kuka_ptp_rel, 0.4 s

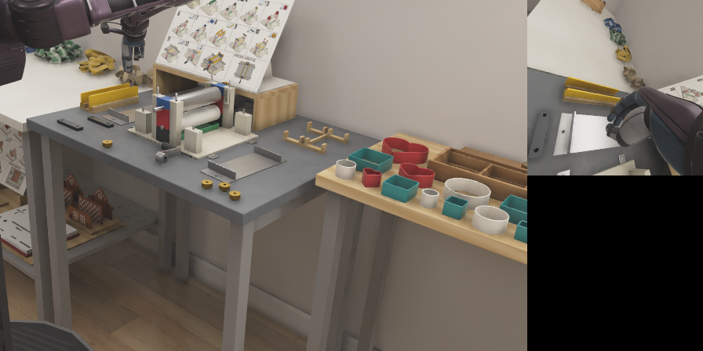R joints 108 36 -123 105 74 -35 42, 531 -61 970, -1 -1 -100, 80 61 -1, 3, tips 14 34 101, 19 49 104, 5 50 103, -8 34 53, -18 33 48. Torso joints 672. Base. Camera -897 -998 1415, 86 30 -40, 37 -93 8

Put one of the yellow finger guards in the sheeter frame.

PTP_REL {A1 -9.28, A2 -10.39, A3 8.83, A4 -19.92, A5 25.08, A6 -0.69, A7 -39.50}
GRIP(16.3)
SET_thumb({thumb_x -1.2, thumb_y -14.9, thumb_z 4.7})
SET_index({index_x 1.2, index_y 6.9, index_z 1.4})
SET_middle({middle_x 0.0, middle_y 4.9, middle_z 2.7})
SET_ring({ring_x 0.0, ring_y -0.1, ring_z 2.6})
SET_little({little_x -0.7, little_y -0.8, little_z 2.5})
